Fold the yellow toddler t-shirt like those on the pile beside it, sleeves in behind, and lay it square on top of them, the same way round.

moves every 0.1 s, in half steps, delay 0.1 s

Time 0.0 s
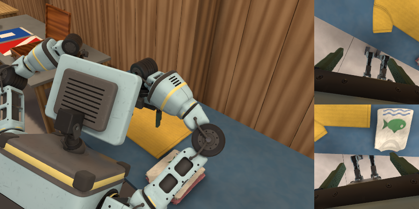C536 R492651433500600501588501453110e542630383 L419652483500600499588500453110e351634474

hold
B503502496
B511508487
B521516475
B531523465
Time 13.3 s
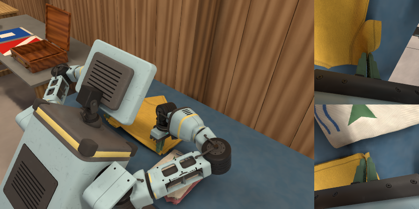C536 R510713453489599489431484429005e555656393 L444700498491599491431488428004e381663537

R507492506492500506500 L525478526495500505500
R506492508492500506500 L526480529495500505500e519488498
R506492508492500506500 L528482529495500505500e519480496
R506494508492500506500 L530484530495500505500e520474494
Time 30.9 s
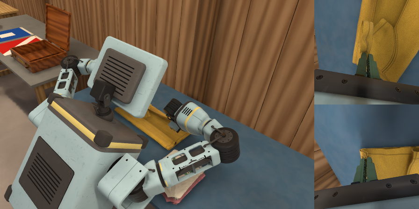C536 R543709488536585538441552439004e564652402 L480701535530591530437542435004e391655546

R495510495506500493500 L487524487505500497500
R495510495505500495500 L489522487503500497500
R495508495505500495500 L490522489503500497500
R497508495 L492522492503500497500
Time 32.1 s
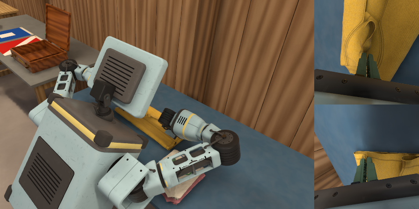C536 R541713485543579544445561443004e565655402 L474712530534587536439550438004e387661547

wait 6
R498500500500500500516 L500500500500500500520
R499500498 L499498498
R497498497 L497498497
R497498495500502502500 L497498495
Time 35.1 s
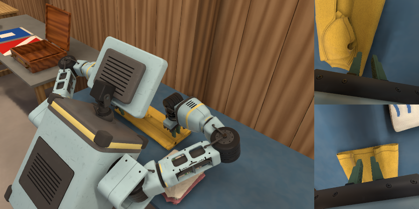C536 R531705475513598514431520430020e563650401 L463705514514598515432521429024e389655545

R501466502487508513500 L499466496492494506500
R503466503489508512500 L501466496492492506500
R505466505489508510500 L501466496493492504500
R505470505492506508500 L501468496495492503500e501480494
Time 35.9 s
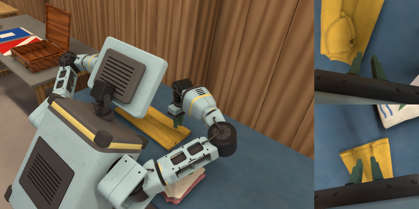C536 R532693475499600500424500435020e561647404 L463693512506600507438509422024e391649544

B500500501
B498497508
B494491522
L500500498 B491484538
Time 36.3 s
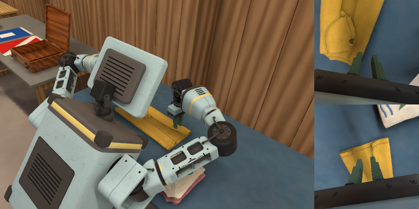C536 R531693476500600500425500434020e561647405 L462694512506600506438509422024e390649543

B488479550
B486475561
B485472567
B485471569
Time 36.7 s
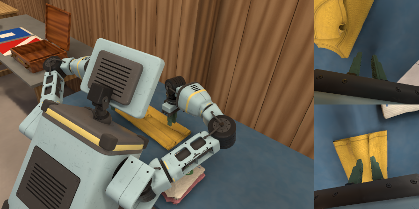C536 R523693481500600500435500424020e563647416 L449694507505600507450509414024e373649527

B485472568
B486474563
B488478554
B490483543
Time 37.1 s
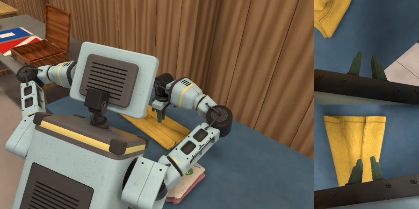C536 R510693486500600500452500412020e563647430 L433693496504600508469509405024e354649501

B493489528
B497495513
hold
hold
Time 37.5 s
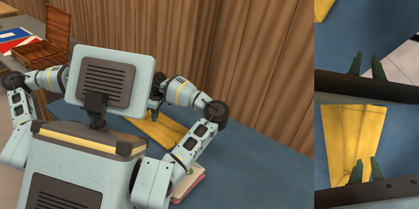C536 R504693488500600500461500408020e561647437 L426693491503600509478509403024e347649487

hold
hold
hold
B498496500
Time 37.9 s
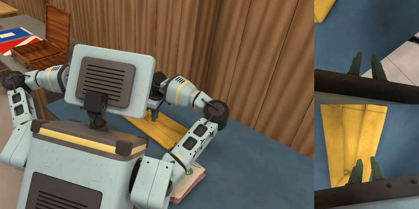C536 R504693488500600500461500408020e561647437 L426694491503600508478509403024e348649488

B494488500
B491480501
B489477501
B490480500
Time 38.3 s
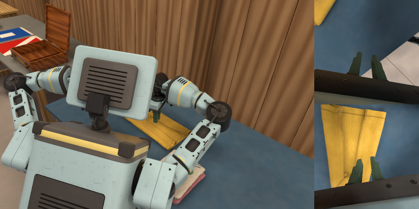C536 R507693485500600500461500408020e565647434 L429694488503600508478509403024e351649484

B493487500
hold
hold
hold
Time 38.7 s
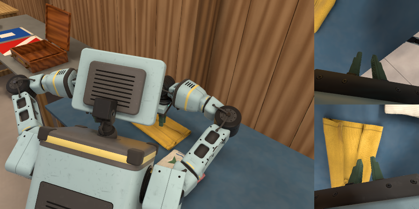C536 R513693480499600500461500408020e570647429 L435693482503600509478509403024e356649479

hold
hold
hold
hold
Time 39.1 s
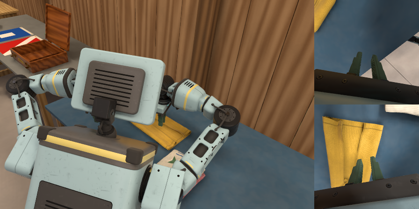C536 R512693480500600500461500408020e570647429 L434694483503600508478509403024e356649480

R507500504500494500520 L511500498500496498516
R515500508500488502500 L522500495500490498500
R520500509497484503500 L530500493499486498500e529500515
R522500511497480503500 L534500494499484496500e530510520
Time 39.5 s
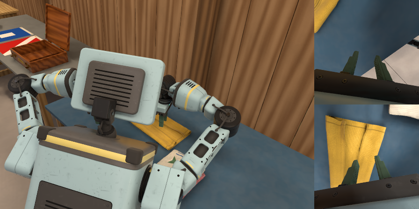C536 R514693481499600499467499406040e570648429 L437694482503600509483509402040e358649481

R523500514498478501500 L539500493501484496500
R526502512498476501500 L541502491499482496500
R530502513499476504500 L546502490499480496500
R531502516499474504500 L550502489499478496500
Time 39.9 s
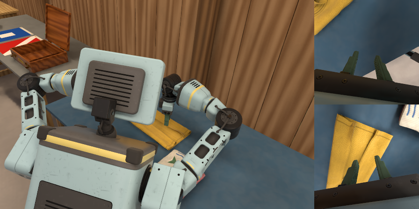C536 R520694484497600497483497401040e572650429 L446694481505599509497509400040e366649484

R531502516497472503500 L554500488499478494500
R530504513497472503500 L556502489499478494500
R530504513499472504500 L558504489499476494500e554486507
R532502514499472504500 L562504488499476494500e557482503
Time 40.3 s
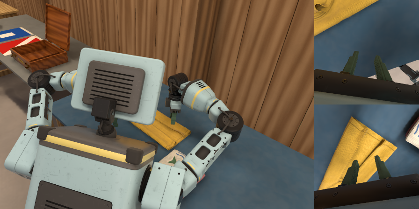C536 R526694487495600494504495400040e573653429 L458694478507599509514508401040e377646487

R530504513499470506500 L565502487499476494500e561484502
R528504513499470506500 L567502487499476494500e566488501
R526504512499470504500 L567504487499476494500e564490499
R524506510501472504500 L567506487499476494500e563490496
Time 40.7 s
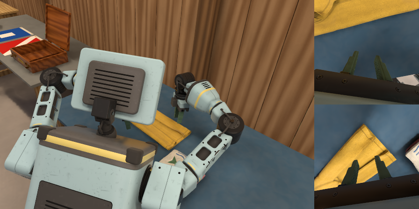C536 R533695490493599492527494404040e575656428 L473695475509599511533507406040e390643487

R523506508501472504500 L569506488499476496500e565490493
R521506505501474504500 L571506486497478495500e568494492
R519508505501474504500 L575508487499478494500
R518510504501472504500 L577510488499476494500
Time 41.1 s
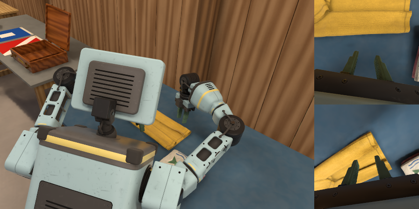C536 R538696491491599491547496412040e575658428 L488696472511599511550505413040e405641486

R516514504499474504500 L577512488499478494500
R516512504499476504500 L577512490499480494500
R512514501501480504500 L568514490499482496500e565502477
R510516500501484504500 L558514489499484496500
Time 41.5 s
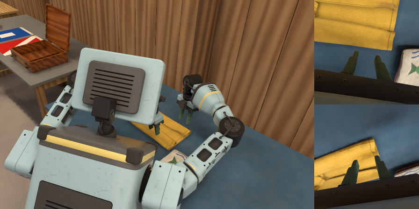C536 R541699492490599489563498423040e576660429 L505699469512598513564502423040e421642482

R506516499501488502500 L547514491501488496500
R504514501502490500500 L534516494500492498500
R502516500500492500500 L526516494499494498500
R500518500 L522516495499496498500
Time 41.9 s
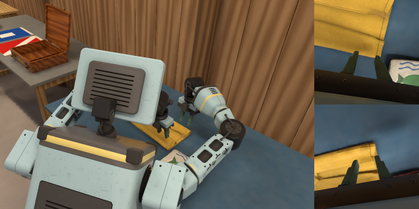C536 R543702492489599489570499429040e577663428 L515703468513598514570501429040e432644478

R500518500500498500500 L517518496500496500500
R500518498502496500500 L513518497
R500518498e506502493 L511518496500498500500
R500516500 L509518498
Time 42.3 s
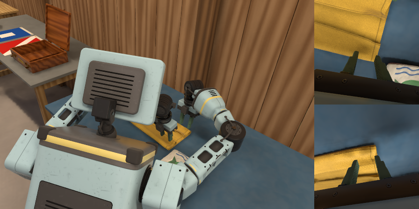C536 R543707492489599489572500431040e578665428 L518706467513598514572501430040e436646477

R500514500 L504516499
R500512500 L502512500
R500508500
L500502498
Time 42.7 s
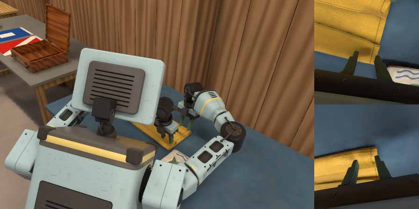C536 R543710492489599489572500431040e578665427 L519710466513598514572500431040e437648477

hold
L500500500
hold
R500508500 L500508500
R500516500 L498516500500498498500
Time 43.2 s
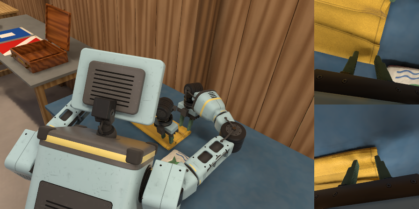C536 R543710492489599489572500431040e578666427 L519710466513598514572500431040e437648477

R500520500 L499520498
R500518500500498502500 L500520498
R500520500 L500522498
R500518502 L500520498
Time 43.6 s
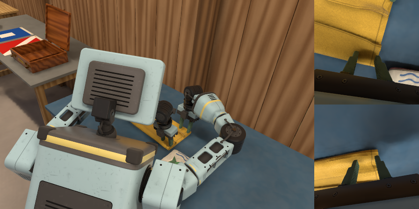C536 R543714492489599489573500431040e579667427 L519714466514598514573500431040e437650478

R500514500 L500514500
R498510500 L500508500
R498508500 L500506500
R500508500498500500500 L501506502
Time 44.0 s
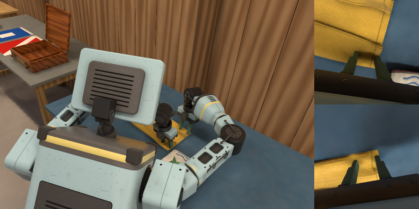C536 R543716492489599489573500431040e579669427 L519717466514598514573500431040e438652478

L501506502
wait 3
L500506502
hold
L501508502
R500506500
L500506502
R500508500
hold
hold
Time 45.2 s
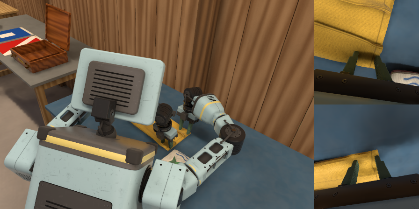C536 R543716492489599488573500431040e578669428 L519717466514598514573500431040e438652478

R500508500500500500497 L501506502500500500497
hold
R500508500500500500497 L500506500500500500497
hold
R500506498498500501497 L502508500500500500497
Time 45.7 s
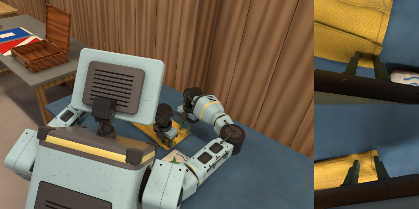C536 R543716492489599489573500431035e579669427 L519717466514598514573499431035e437652478

hold
R500508500500500500497 L500506502500500502497
hold
R500508500498500500497 L500506500500500500497
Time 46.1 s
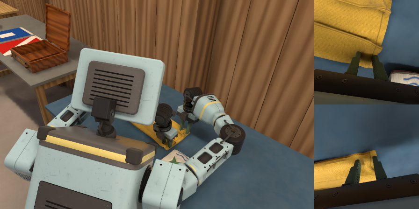C536 R543716492489599489573500431030e579669427 L519717466514598514573500431029e438652478

hold
R500508500500500500497 L501508502500500500497
hold
R502508500500500502497 L500506500500502502497
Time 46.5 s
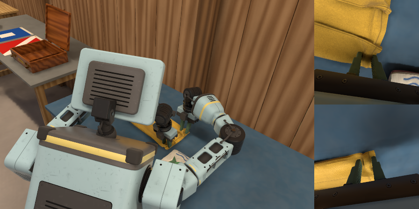C536 R543716492490599489573500431025e578669428 L519717466514598514573499431024e437652478

hold
R502508500498500500497 L502508500500500500497
hold
R500508500500500500497 L500508502500500500497
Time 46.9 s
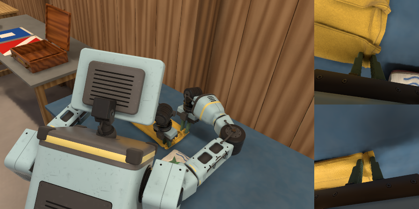C536 R543716492489599489573500431020e579669427 L519717466514598514572500431019e438652478

hold
R502508499498500500497 L500506500500500500497
hold
R500508500500500500497 L500508500500500502497
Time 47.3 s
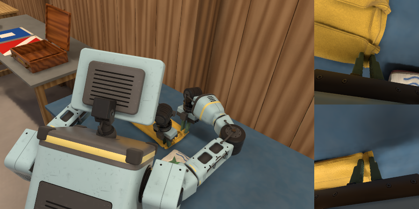C536 R543716492489599489573500431015e579669427 L519717466514598514573500431015e437652479

hold
R502508500500500500497 L500508500500500500497
hold
hold
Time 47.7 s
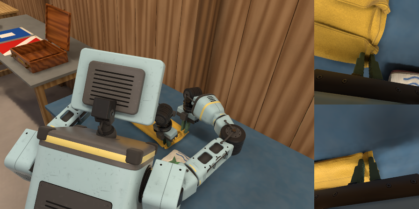C536 R543716492489599489573500432012e579669427 L519717466514598514573500431012e438652478

R500508500498500501497
hold
hold
hold
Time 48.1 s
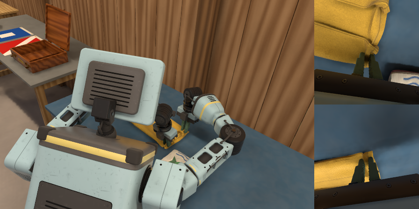C536 R543716492489599488573500432010e579669428 L519717466514598514573500431012e437652479

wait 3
R502502500498500500497 L500500502498500501497
R500494500 L500494502498500501497
R500486500499502498500 L499486504498500500497
R500480502 L500480502498500500497
R498476501499500498497 L498476501
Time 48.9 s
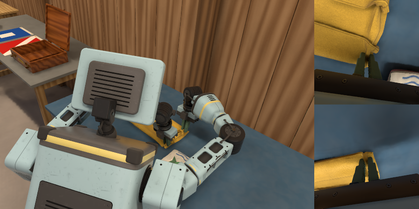C536 R543715492490599488572499431008e578668428 L519716466514598513573499431009e437652479

R498474501 L498474501498500500500
R499470504499500498500 L499470504
R499468504 L497468505499502498497
R497466503499500498500 L497466503
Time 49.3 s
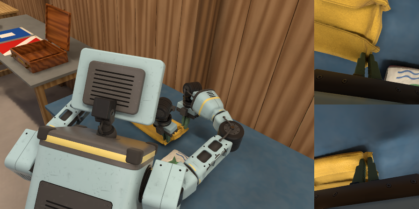C536 R542709493491599487572497431007e576665429 L519710467514598512572498431008e436650479

R497464503497500497500 L497464503497500497500e490480498
R495464505497500497500e481466510 L497464503e494486499
R495464505497500497500e480460507 L495462505497500497500e487486501
R497462505497500495500e479464509 L495464505497500497500
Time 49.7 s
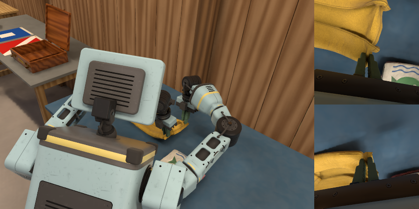C536 R542701493493599485572495431007e573660431 L518702468516598510572495431008e433647479

R497464505497498495500 L495464505497500497500
R495464505497498497500 L495464505497502497500
R495466505497500497500e480474507 L495464505497500497500
R495466505497500495500e476466507 L495466505497500497500
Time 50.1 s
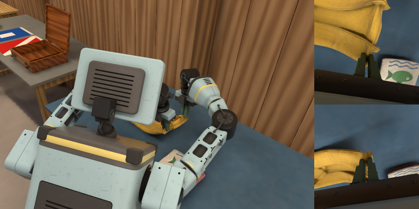C536 R541693494496598482573491432007e569654433 L517694469519598507571491430008e430644479

R495468505497500495500e475472510 L495466505497500495500
R497470505497500497500e476480513 L495470505497500495500
R495472505497500497500 L497472505
R495478503497500497500 L497476505497500497500
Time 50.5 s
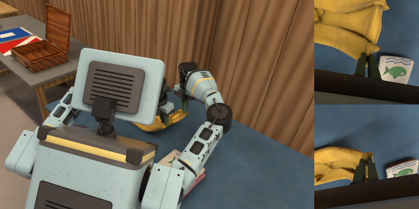C536 R539685496498598480572488432007e564648435 L516686470522598505571488431007e428642479

R497480503497498497500 L495480503
R497482505 L495482503499502498500
R497484503499500498500 L498484501499502498500
L500492502
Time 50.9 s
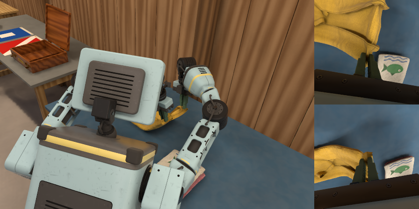C536 R538681497500598478573485433007e560646437 L515681471523597503570485431007e426641480

hold
hold
hold
hold
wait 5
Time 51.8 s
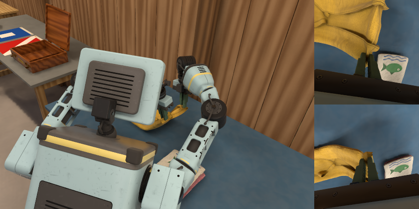C536 R538680497501597478572484433007e559645437 L515680471524597502570484431007e426641480

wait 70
B501502500
B503507500
B506513500
B510520500
B513526501
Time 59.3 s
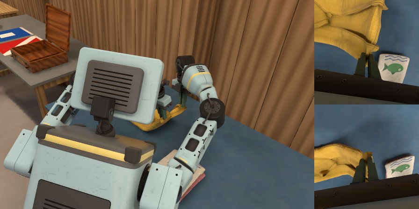C536 R536680498500598478572484432007e557645439 L513680473524597502570485431007e424641482

B514530501
B515532501
B516533500
B516533500
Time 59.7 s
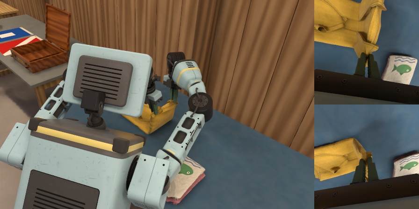C536 R525680508501597478572484433007e547645449 L502680483524597502570484431007e413641491

B515531500
B513527501
B511522501
B508516500
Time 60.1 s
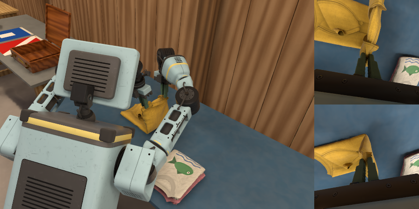C536 R514680519501597478572484433007e535645460 L490680493524597502571484431007e402641502

B505510500
hold
hold
hold
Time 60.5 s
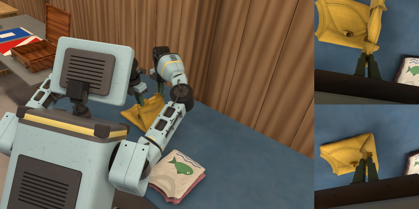C536 R510680523501597478572484433007e531645464 L486681497524597502571484431007e398641505

hold
hold
hold
hold
